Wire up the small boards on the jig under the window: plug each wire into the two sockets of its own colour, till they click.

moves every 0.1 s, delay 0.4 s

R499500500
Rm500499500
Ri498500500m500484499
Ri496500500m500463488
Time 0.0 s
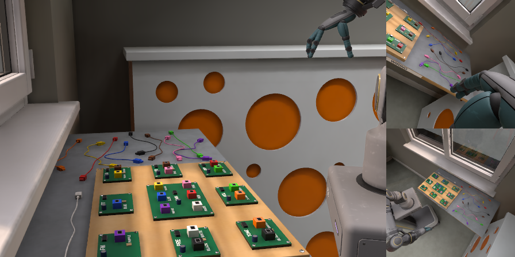C512 R589515534500600500402500521081t513490603i518589604m503590605e600466455

Ri496500500m501453468
Ri497500500m502465463
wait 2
Rm500499494
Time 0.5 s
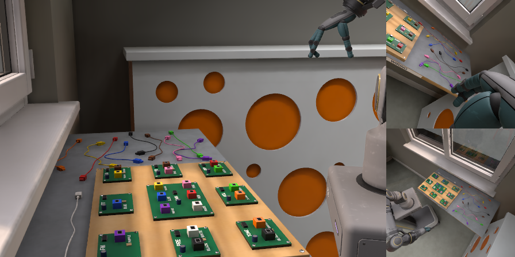C512 R589515534500600500402500521073t513490603i515589604m503562599e600466455

Rm500500496
R494501502t500506501i500495501m500500497
R487504505t500509500i500490498
R473508510502500499500t500512495i500487493
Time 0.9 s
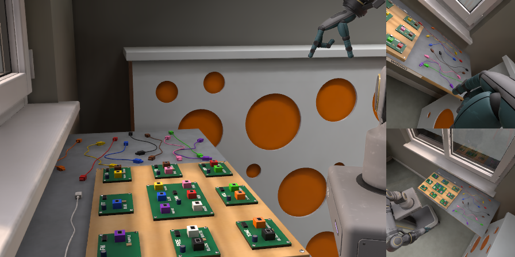C512 R589515534500600500402500521061t513490603i513589604m505536566e600466455

R459513516504501498500t500513488i500487486
R446517520509502497500t500511487i500489489
R437521523513504495500t500511491i500490494
R432522525517505494500t501511496i501490499
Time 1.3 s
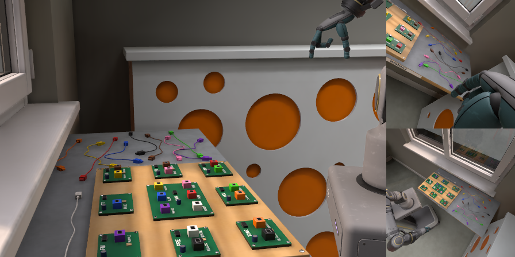C512 R587515535500600500402500521049t513497604i513580604m505536563e599466456

R429523526519505493500t501510499i501495500
R428524526520505493500t501504500i501495500
R427524526521505493500t500501500i500496500
R427524526521506493500i500496500
